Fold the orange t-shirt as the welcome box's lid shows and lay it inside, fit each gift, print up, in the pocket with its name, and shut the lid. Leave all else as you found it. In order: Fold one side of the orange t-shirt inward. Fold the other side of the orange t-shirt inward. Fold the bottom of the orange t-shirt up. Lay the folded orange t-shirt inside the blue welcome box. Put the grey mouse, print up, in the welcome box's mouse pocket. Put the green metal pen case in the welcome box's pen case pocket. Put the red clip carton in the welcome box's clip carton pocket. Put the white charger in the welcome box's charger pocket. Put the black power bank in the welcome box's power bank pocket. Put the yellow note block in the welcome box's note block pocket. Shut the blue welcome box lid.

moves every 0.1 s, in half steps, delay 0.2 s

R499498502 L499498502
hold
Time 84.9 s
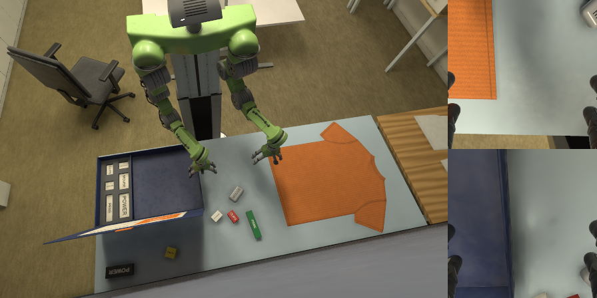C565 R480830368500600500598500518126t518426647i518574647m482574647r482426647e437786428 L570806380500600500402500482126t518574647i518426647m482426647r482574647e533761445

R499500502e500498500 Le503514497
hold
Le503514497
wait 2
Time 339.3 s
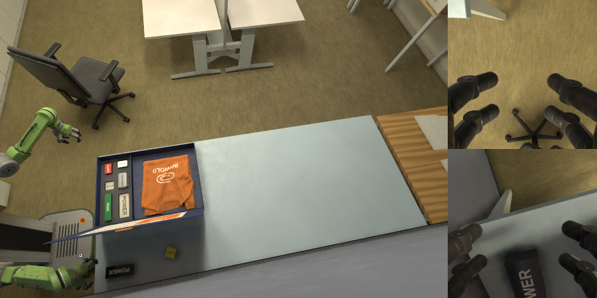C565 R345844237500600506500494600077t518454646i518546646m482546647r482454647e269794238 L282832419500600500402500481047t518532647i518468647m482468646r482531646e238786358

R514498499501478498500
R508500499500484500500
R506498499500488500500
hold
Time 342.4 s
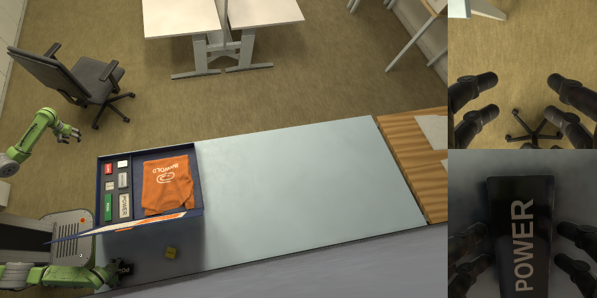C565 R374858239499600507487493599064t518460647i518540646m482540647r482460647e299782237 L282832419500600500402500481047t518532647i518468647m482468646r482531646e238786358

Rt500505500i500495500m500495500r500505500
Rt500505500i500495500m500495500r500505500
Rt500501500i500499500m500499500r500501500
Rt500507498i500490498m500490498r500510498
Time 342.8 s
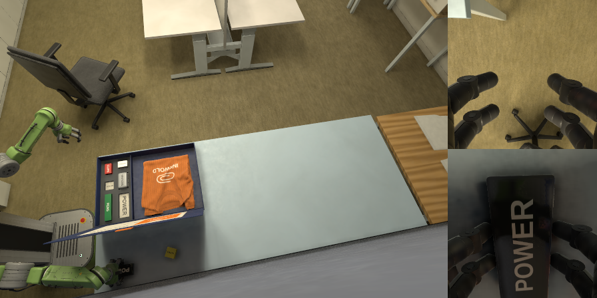C565 R374858239499600507487493599052t518467646i518535646m482535647r482467647e299782237 L282832419500600500402500481047t518532647i518468647m482468646r482531646e238786358

Rt500513497i500481496m500480496r500519496
Rt500517495i500475493m500474493r500525493
Rt500517496
Ri500476494
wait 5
R497496500
hold
hold
hold
R500494500
R498488499
R496482499
R491478498
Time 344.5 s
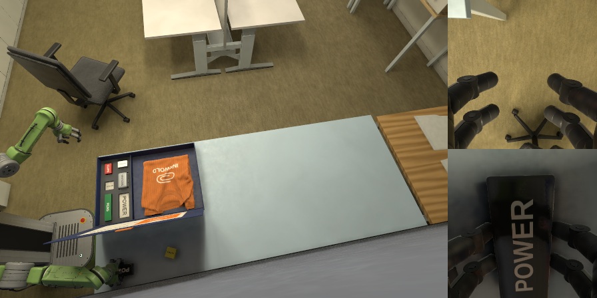C565 R374858239499600507487493599050t518467646i518534646m482534646r482467646e299782238 L282832419500600500402500481047t518532647i518468647m482468646r482531646e238786358

R487476497
R483474496
hold
R496490499
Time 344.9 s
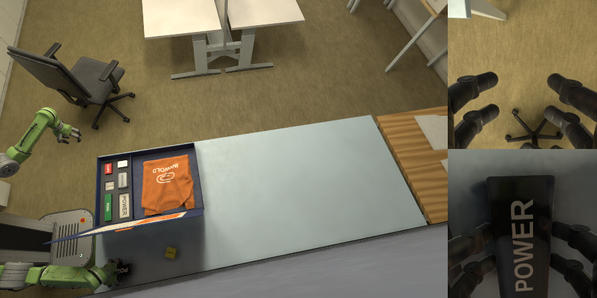C565 R373854238499600507487493599050t518467646i518534646m482534646r482467646e296784237 L282832419500600500402500481047t518532647i518468647m482468646r482531646e238786358

hold
hold
R487496497
R472496493500498500500
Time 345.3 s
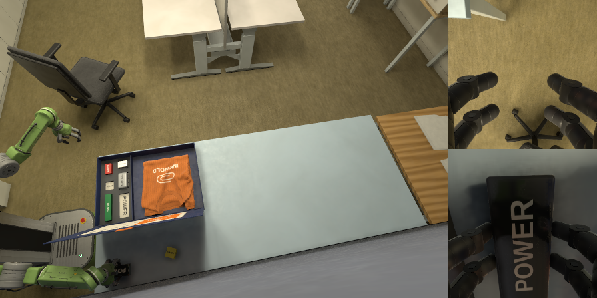C565 R372852238499600507487493599050t518467646i518534646m482534646r482467646e295784237 L282832419500600500402500481047t518532647i518468647m482468646r482531646e238786358

R454494491500496500500
R441494491500494500500
R429494489500494500500
R422494488500492500500
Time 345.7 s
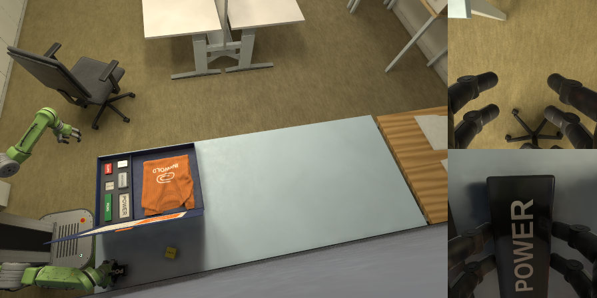C565 R367852237499600507486493599050t518467646i518534646m482534646r482467646e290787237 L282832419500600500402500481047t518532647i518468647m482468646r482531646e238786358

R421494493499492502500
R421494495500492503500
R423494500500486503500
R422496504502478501500
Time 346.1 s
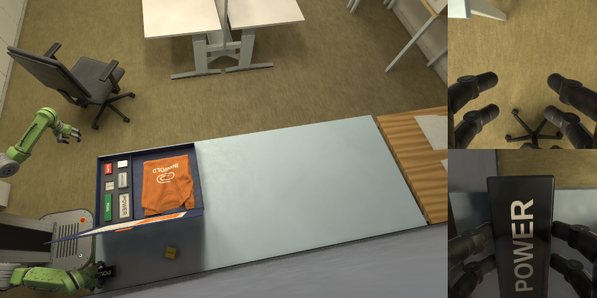C565 R350851235499600506480494598050t518467646i518534646m482534646r482467646e272794237 L282832419500600500402500481047t518532647i518468647m482468646r482531646e238786358

R417496513500472500500
R416496522499470502500
R422494532499468502500
R433494538500468503500
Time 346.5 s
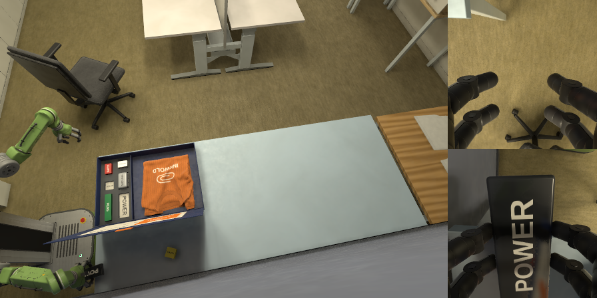C565 R334850237498600506465494593050t518467646i518534646m482534646r482467646e256797239 L282832419500600500402500481047t518532647i518468647m482468646r482531646e238786358

R449496544502468501500
R462496547502470501500
R470494550502470501500 L498498499
R473494553502470501500
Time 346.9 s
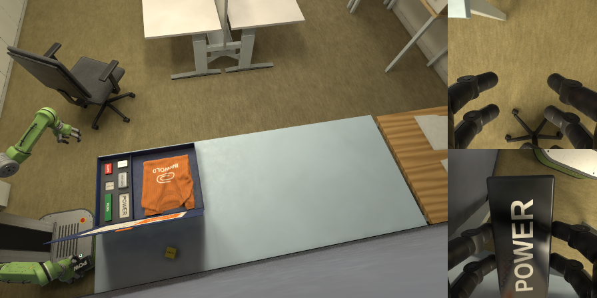C565 R321849245497600505444494583050t518467646i518534646m482534646r482467646e246797240 L282832419500600500402500481047t518532647i518468647m482468646r482531646e238786358

R475494557500470500500
R474492561500468500500
R475492562502468501500
R480490563502470501500
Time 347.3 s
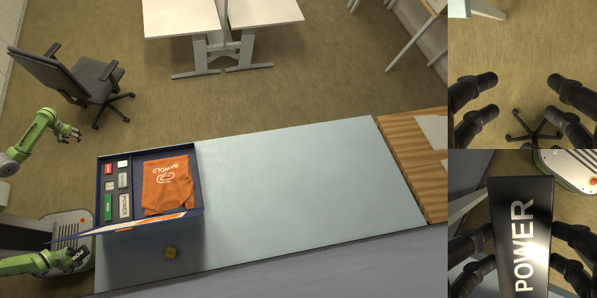C565 R316849255495600504430494571050t518467646i518534646m482534646r482467646e244797241 L282832419500600500402500481047t518532647i518468647m482468646r482531646e238786358

R482490563502470501500e506490505
R484488564503470500500
R487484567503470500500
R493482569500470500500
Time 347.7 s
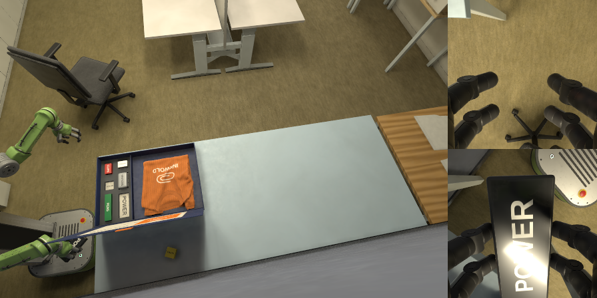C565 R312847268494600503416493553050t518467646i518534646m482534646r482467646e244796241 L282832419500600500402500481047t518532647i518468647m482468646r482531646e238785358

R498476573500470500500
R502476574502470501500
R506474572503470500500
R510474567503470500500
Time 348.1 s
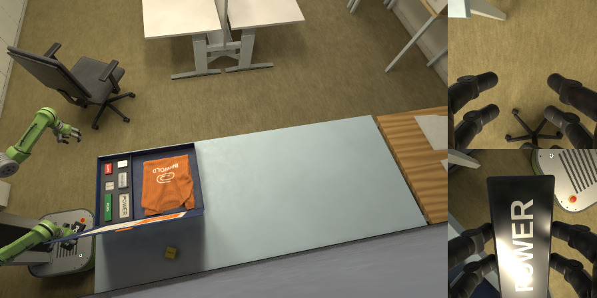C565 R310843285493600501405493531050t518467646i518534646m482534646r482467646e250793246 L282831419500600500402500481047t518532647i518468647m482468646r482531646e238785358

R512474561503470500500
R517476558501472498500
R529476557501476498500
R540476558501478498500
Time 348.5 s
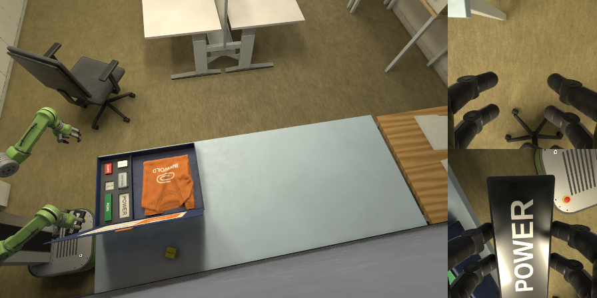C565 R313839299493600500401493509050t518467646i518534646m482534646r482467646e258790254 L282832419500600500402500481047t518532647i518468647m482468646r482531646e238785358

R552478557503478497500
R561478555501478496500
R567478544501478496500
R570478534502480494500
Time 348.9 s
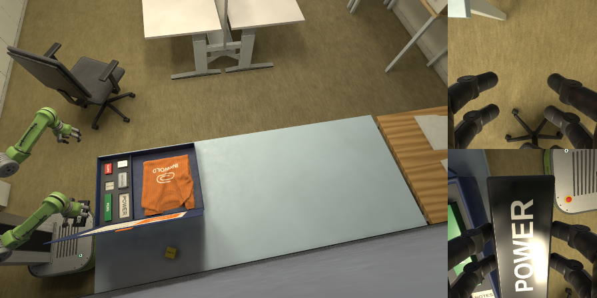C565 R322835312494600499400494493050t518467646i518534646m482534646r482467646e269785265 L282832419500600500402500481047t518532647i518468647m482468646r482531646e238785358

R571480524504488495500
R571482517504496495500
R574482514
R574484514501502496500
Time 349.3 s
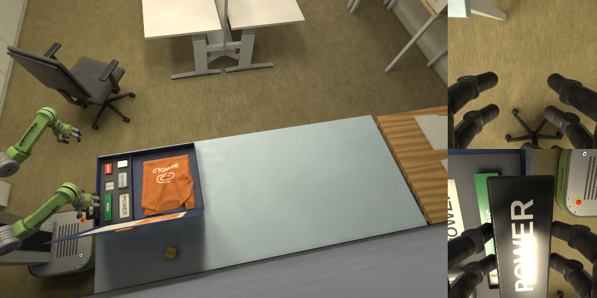C565 R335832319496600499402496481050t518467646i518534646m482534646r482467646e278780271 L282832419500600500402500481047t518532647i518468647m482468646r482531646e238785358

R570484513502502494500
R561488508
R546488504501500496500
R533490501
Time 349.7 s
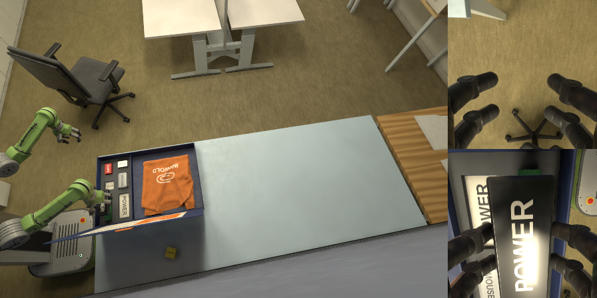C565 R352829323498600499402498481050t518467646i518534646m482534646r482467646e292770278 L282832419500600500402500481047t518532647i518468647m482468646r482531646e238785358

R516494500
hold
hold
R498496496501500498500
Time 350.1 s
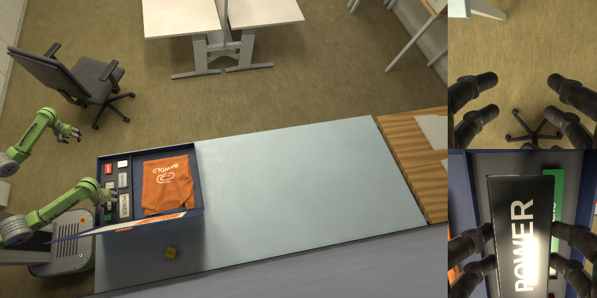C565 R358828324499600499402499481050t518467646i518534646m482534646r482467646e295767279 L282832419500600500402500481047t518532647i518468647m482468646r482531646e238785358

hold
hold
hold
hold
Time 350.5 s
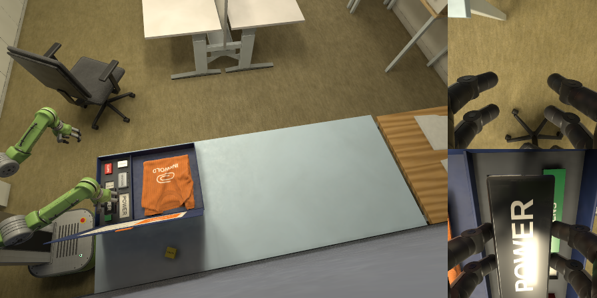C565 R358828324500600500402500481050t518467646i518534646m482534646r482467646e295767279 L282832419500600500402500481047t518532647i518468647m482468646r482531646e238785358

hold
hold
R498498496
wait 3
R498500499e503500503 L498502499e503508503
R498512499e503512503 L498516499e502522504
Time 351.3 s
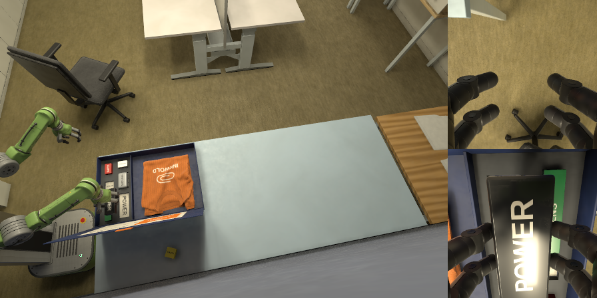C565 R358828324500600500402500481050t518467646i518534646m482534646r482467646e295767279 L282832419500600500402500481047t518532647i518468647m482468646r482531646e238785358

R497530497e502526501 L497532497e502532501
R497540497e502532501 L497540497e500536500
R498538499e502532501 L500538497e500534500
R498532499e502532501 L500534497e502534501
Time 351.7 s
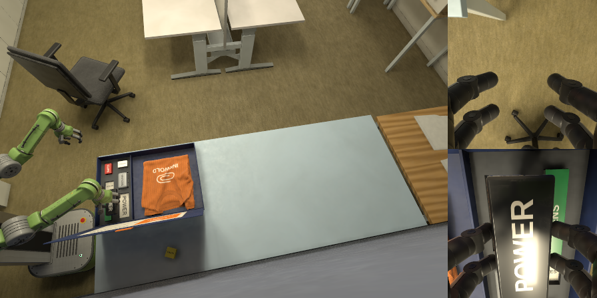C565 R358834324500600500402500481050t518467646i518534646m482534646r482467646e295772279 L282838419500600500402500481047t518532647i518468647m482468646r482531646e238791358

R497528497e502532501 L497530497e502534501
R497526497e502530501 L497528497e502534501
R497526497e502530501 L498528499e503532503
R498520499e504528501 L498522499e503528505
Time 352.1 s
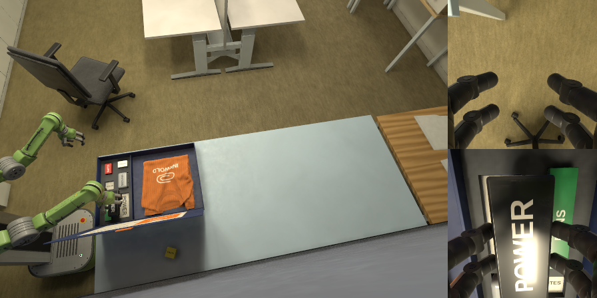C565 R358841324500600500402500481050t518467646i518534646m482534646r482467646e295779279 L282845419500600500402500481047t518532647i518468647m482468646r482531646e238798357

Re504518501 Le502518504
R500496497
R498494496
hold
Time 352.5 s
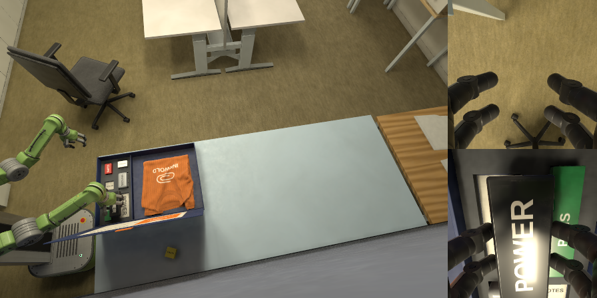C565 R358844324500600500402500481050t518467646i518534646m482534646r482467646e295783279 L282848419500600500402500481047t518532647i518468647m482468646r482531646e238802358

hold
R503498500 L500498497
R507500501
R513502503
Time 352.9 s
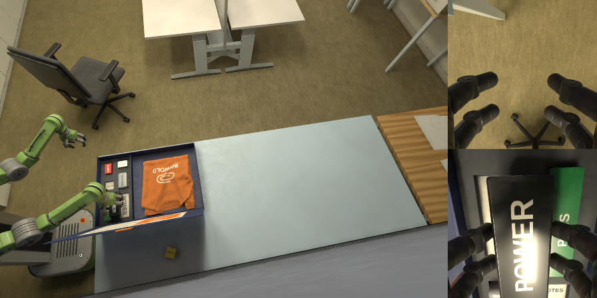C565 R358844324500600500402500481050t518467646i518534646m482534646r482467646e295783279 L282848419500600500402500481047t518532647i518468647m482468646r482531646e238802358

R516506503
R519508502
R516512503
R513514503
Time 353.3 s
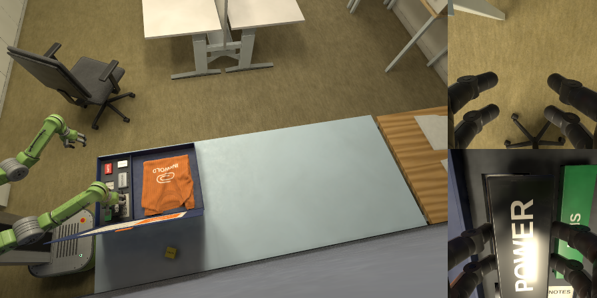C565 R361846325500600500402500481050t518467646i518534646m482534646r482467646e297781280 L282848419500600500402500481047t518532647i518468647m482468646r482531646e238802358

R508516499
R507516498501502498500
R504518498
R501514498
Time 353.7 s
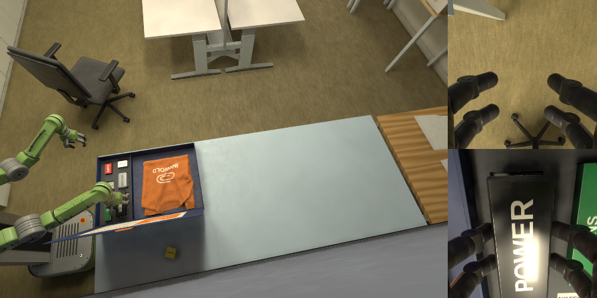C565 R364850325500600500402500482050t518467646i518534646m482534646r482467646e301778282 L282848419500600500402500481047t518532647i518468647m482468646r482531646e238802358

R498508499
R497502497
hold
hold
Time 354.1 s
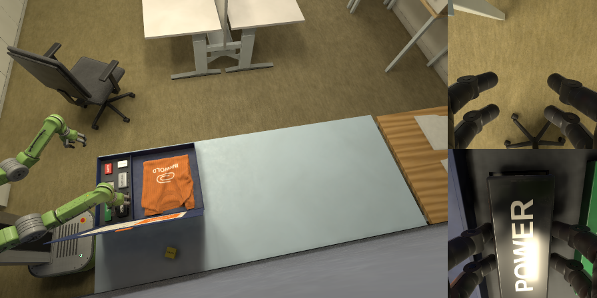C565 R365853326500600500402500482050t518467646i518534646m482534646r482467646e302777282 L282848419500600500402500481047t518532647i518468647m482468646r482531646e238802358

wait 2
R498498496
R498502496500498500500
R498502496
R495502496
